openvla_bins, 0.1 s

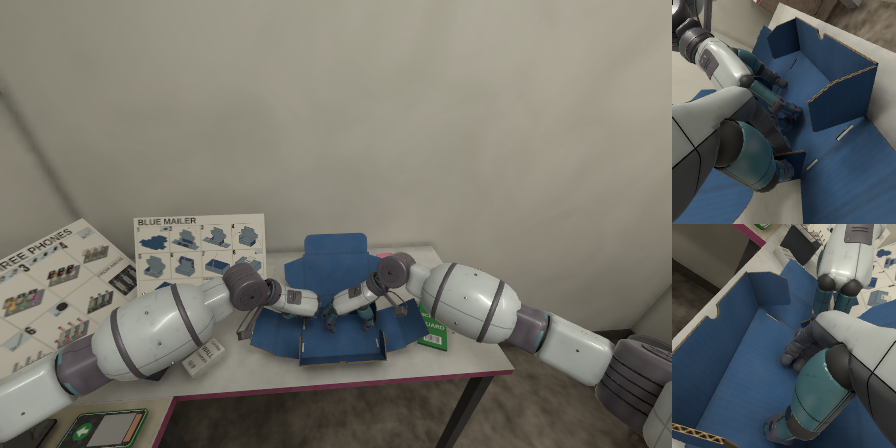R 37 305 758, -1 81 58, -100 -3 2, 76, tips 20 8 153, 30 104 154, 6 105 154. L -96 268 758, -3 51 86, -100 3 -6, 0, tips 20 -49 153, 29 -67 154, 5 -66 153. Base. Head -1 31. Camera 675, 0 -86 -51

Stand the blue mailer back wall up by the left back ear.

128 128 128 128 128 128 188 128 128 128 128 128 128 128 128 128 128 132 127 137 128 128 0 128 128 128 128 128 128 128 128 128 128 128 128 128 128
